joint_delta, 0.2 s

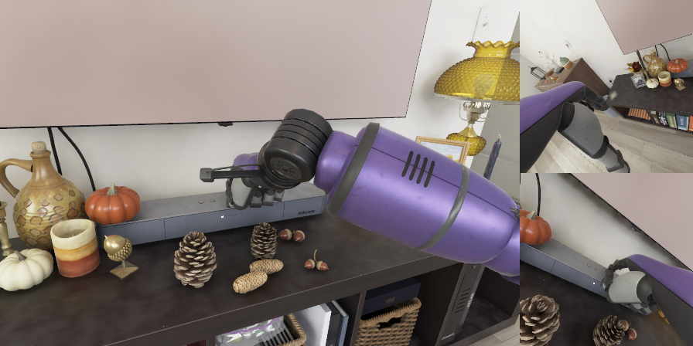R joints 15 15 2 100 -27 -74 58, 768 -643 59, 18 -18 -97, 54 -80 25, 0, tips 58 137 165, 50 194 212, 9 71 112, -17 66 103, -38 66 95. L joints 88 17 -76 106 45 -98 80, 762 -3 405, 0 0 -100, -100 0 0, 168, tips 26 19 216, 37 -182 218, 7 -183 219, -22 -184 213, -49 -181 180. Torso joints 298. Camera 504 -58 424, 34 -87 -35, -92 -38 5

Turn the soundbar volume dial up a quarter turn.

R567476482430468410544500t500500501i498491504m500500500r500500500l500500501 L501499501498501500498500 T499
